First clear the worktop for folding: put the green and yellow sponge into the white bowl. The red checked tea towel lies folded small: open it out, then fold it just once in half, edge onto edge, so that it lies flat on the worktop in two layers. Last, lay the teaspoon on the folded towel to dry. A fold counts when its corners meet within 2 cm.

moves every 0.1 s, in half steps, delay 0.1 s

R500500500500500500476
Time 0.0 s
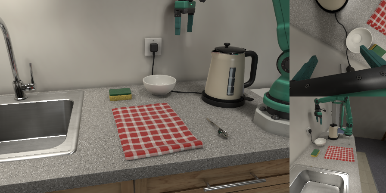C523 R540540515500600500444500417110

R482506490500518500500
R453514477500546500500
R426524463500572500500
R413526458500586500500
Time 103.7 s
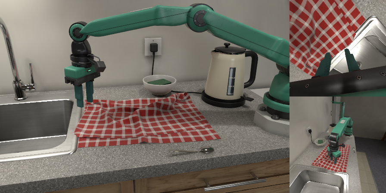C523 R449586419498600500449499414035

hold
hold
hold
hold
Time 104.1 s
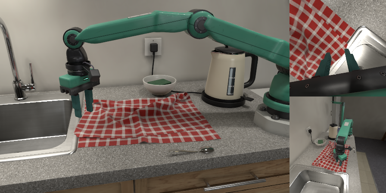C523 R450587413501600500445500417035

R499508503500484500500
R497516503500470500500
R496526506500458500500
R494528507500454500500
R494528507500452500500
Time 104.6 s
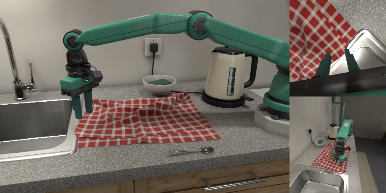C523 R450589413501600500456500410035

R494528507500452500500
R494530507500454500500
R494536507500456500500
R495548504500460500500
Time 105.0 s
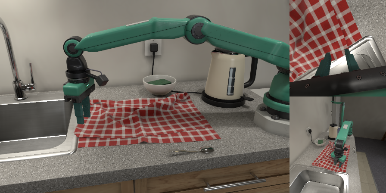C523 R449595414501600500486500401035

R495558504501466502500
R499554503500478500500
R499538503500488500500
R500518500
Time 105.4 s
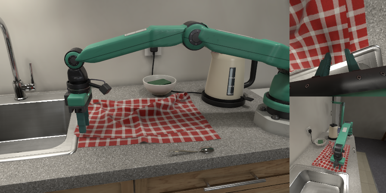C523 R448604415500600500505500400035

R500508500500496500490
hold
R500504500500496500490
R500504500500494500500
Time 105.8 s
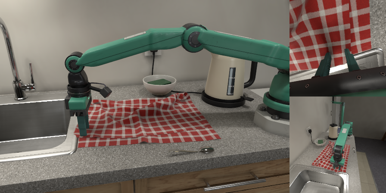C523 R448605415500600500507500400026

R502504499500492500490
R502504499500492500490
R502504499500492500492
R502504499500492500492
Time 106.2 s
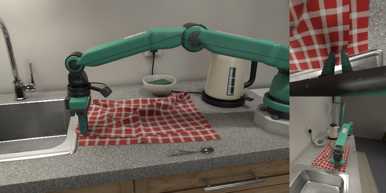C523 R448605415500600500512500401009

R501504502500492500495
R501504502499494498495
hold
hold
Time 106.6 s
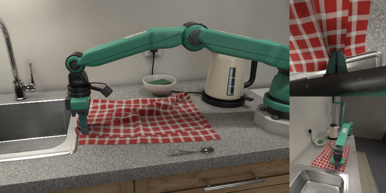C523 R448605415500600500516500401002

hold
R502504499
R502500499
R506488495
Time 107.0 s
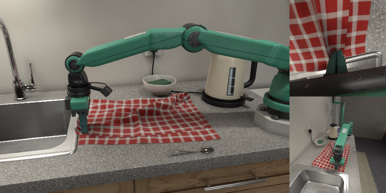C523 R448605415500600500516500401002

R510474489
R515460484
R513458485
R511470491
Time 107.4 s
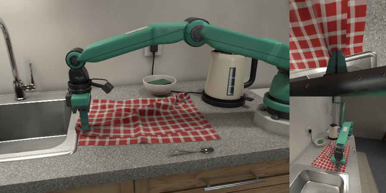C523 R450601413500600500516500401002

R505486496500500500500
hold
hold
R503502492500498500500
R505506482500496500500
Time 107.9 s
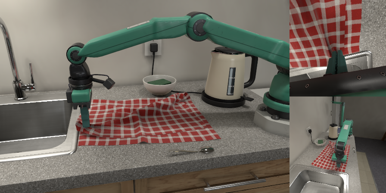C523 R451598413500600500516500401002

R507512477500494500500
R508516479500494500500
R509520487500494500500
R510522493500494500500
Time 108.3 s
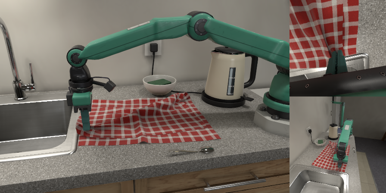C523 R452600410500600500519500402002

R509524500500494500500
R508524503500494500500
R506516504
hold
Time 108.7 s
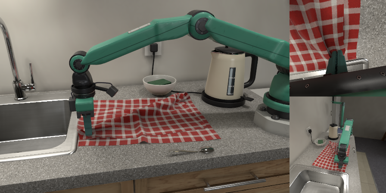C523 R453604409500600500522500403002

R501502502
hold
hold
R500500491
R502498484
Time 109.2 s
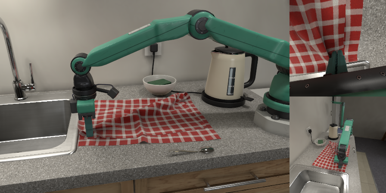C523 R454605409500600500523500403002

R503502477
R504506480500500500507
R503506483500498500500
R503504488500494500513
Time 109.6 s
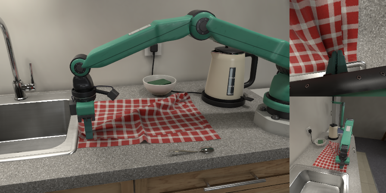C523 R454605406500600500523500403008

R502502490500492500500
R500502491500494500507
R500502491
R500502491500502500500
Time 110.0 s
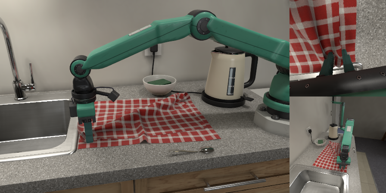C523 R454605404500600500526500404022

R501502493500506500500
R502500495500506500500
hold
R502500499500502500500
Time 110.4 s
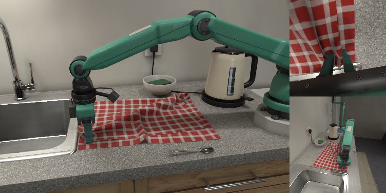C523 R455605403500600500524500403022

hold
hold
hold
R500476500
R503452501500502500512
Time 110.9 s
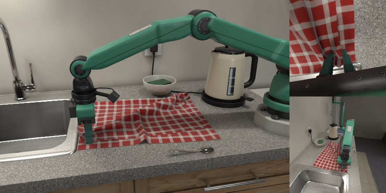C523 R455605403500600500523500403022

R523430503500508500500
R551428506500518500510
R578438509500538500500
R597452511500560500500
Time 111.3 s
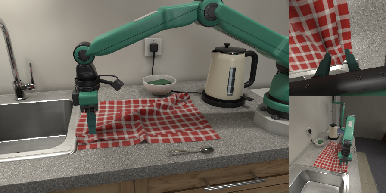C523 R461593404500600500514500401036

R607464513500578500500
R610468514499586498500
R610474516499588498500
R611478518499588498500
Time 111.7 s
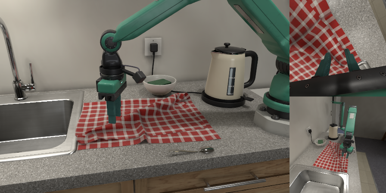C523 R477588406499600500473500404036

R612484520499588498500
R613488522499588498500
R614494523499588498500
R613498526499588498500
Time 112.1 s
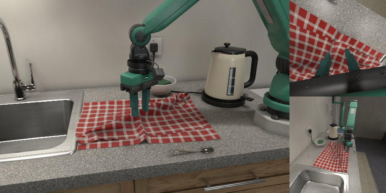C523 R499585410500600500425500434036

R611504527499588498500
R610510530500588500500
R610514530500588500500
R611518531500588500500
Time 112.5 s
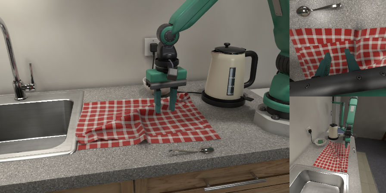C523 R515586414499600500404499474036

R609520532499588498500
R609522532499588498500
R612524535499580498500
R615526536500570500500
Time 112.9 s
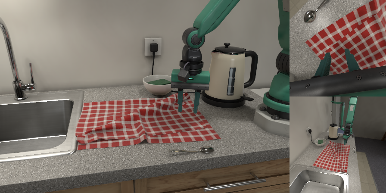C523 R534589420499600500403500525036

R587520527500546500500
R549510515
hold
R503500501
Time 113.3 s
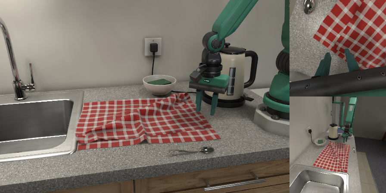C523 R547592424499600500413499549036

R500500500499500498500
R500504500
R499524498501504497500
R497548499501506497500
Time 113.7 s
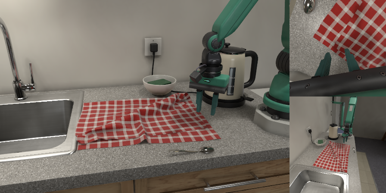C523 R547593424500600500413500549036

R500562500500508496500
R500562500
R500548500
R500534500
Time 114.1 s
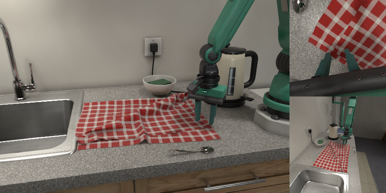C523 R547603424502600500415502553036

hold
R500508500500498500489
R505502498500496500500
R509502496500494500490
